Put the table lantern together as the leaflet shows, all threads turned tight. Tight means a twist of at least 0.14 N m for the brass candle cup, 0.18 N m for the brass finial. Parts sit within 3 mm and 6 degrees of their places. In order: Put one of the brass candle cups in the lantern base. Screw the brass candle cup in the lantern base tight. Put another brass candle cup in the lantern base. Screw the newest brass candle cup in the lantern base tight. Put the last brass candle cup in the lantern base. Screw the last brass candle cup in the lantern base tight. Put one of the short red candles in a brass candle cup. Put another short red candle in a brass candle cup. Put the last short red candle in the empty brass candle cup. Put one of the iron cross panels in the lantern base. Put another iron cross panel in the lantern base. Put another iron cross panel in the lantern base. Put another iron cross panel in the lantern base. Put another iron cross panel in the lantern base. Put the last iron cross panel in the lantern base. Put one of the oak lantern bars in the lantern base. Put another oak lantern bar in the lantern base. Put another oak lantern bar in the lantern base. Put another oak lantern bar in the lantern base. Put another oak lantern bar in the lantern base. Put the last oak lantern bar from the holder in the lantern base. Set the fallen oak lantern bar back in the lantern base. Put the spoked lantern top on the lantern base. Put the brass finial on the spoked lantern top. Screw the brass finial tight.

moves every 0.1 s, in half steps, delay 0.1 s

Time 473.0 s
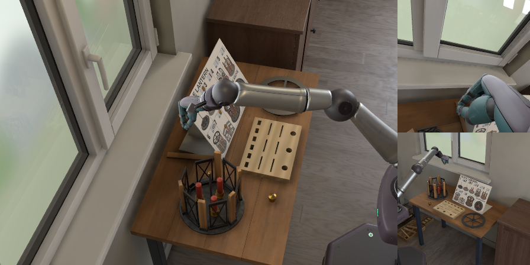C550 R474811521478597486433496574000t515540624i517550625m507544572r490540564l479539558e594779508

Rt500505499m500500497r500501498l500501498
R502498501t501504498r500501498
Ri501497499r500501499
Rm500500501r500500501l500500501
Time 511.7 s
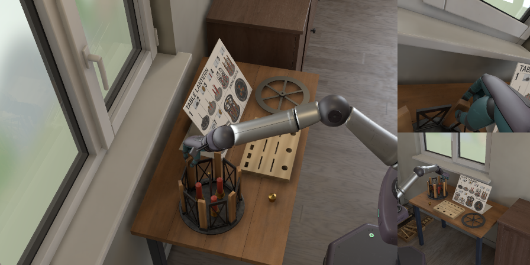C550 R474862521478597487435496576007t515530624i516558626m506545563r489543556l478542551e590787510

Rt500489500i499516499m500499505r500499505l501499504
Ri500508500m500499508r500499503l501498504
Rr500501504l500499504
Rm500500505l500499504
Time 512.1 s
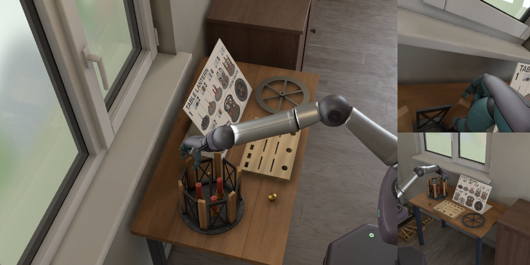C550 R474862521478597487435496576028t515517624i515576625m506543570r490541561l479539556e590787510

R502494501r500501503l500501503
R503484499m500500502r500500502l501500502
R502466501
R502444501r500499501e511488506
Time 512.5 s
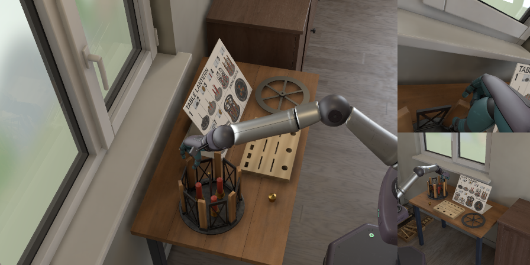C550 R474860521478597487435496576028t515517624i515576625m506543574r490541565l479539560e590787510

R509438504501506496500r500499501
R521452506504518491500
R538476512508538479500
R555498519512562468500
